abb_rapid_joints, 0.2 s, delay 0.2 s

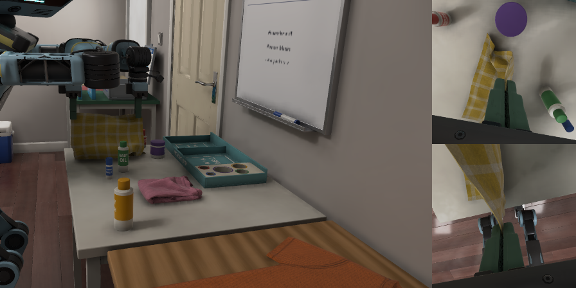R joints 120 16 -86 126 95 -93 106, 317 -19 947, -1 0 -100, 5 -100 0, 2. L joints 120 9 -87 78 -89 93 -109, 540 -2 947, 1 -1 -100, 4 -100 1, 2. Torso joints 393. Base. Camera 328 -1443 1248, 33 91 -26, 94 -32 7
T_ROB_R: MoveAbsJ [119.8,16.5,-85.5,125.8,95.2,-92.8,106.4], vmax, fine, tool0;
T_ROB_R: g_MoveTo 2.0;
T_ROB_L: MoveAbsJ [119.8,9.1,-87.1,77.7,-88.9,92.7,-108.7], vmax, fine, tool0;
T_ROB_L: g_MoveTo 2.1;
Set_torso [392.7];
Set_base [0.0,0.0,0.0];

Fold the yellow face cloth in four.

T_ROB_R: MoveAbsJ [123.6,11.6,-81.2,121.2,100.7,-95.3,107.5], vmax, fine, tool0;
T_ROB_R: g_MoveTo 5.0;
T_ROB_L: MoveAbsJ [123.1,12.5,-84.6,80.6,-86.1,96.3,-108.9], vmax, fine, tool0;
T_ROB_L: g_MoveTo 4.9;
Set_base [0.0,-0.1,0.0];
